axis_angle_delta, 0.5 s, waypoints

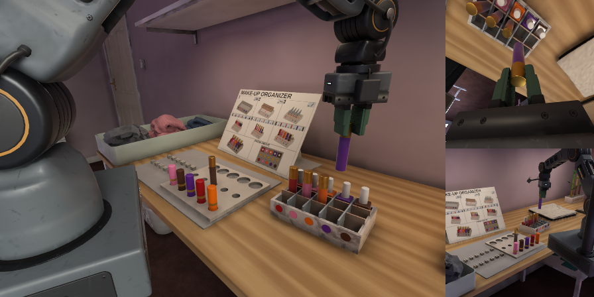R 585 -39 237, -1 0 -100, 93 -37 -1, 20. Base. Camera 196 -352 358, 34 88 -33, 93 -38 -5

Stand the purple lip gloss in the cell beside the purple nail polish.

position: 0.4 -0.4 -6.8; rotation: -0.36 -0.93 -0.06 0.2; gripper: 0.0
base: 0.0 0.0 0.0
